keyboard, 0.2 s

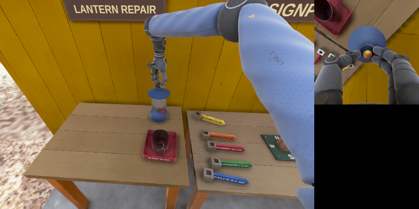R 14 485 827, 1 100 0, -53 0 85, 32, tips 0 -28 176, 15 27 178, -15 27 178. Camera 800, 0 63 78, 100 0 0

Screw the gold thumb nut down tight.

> d1 w1 q23
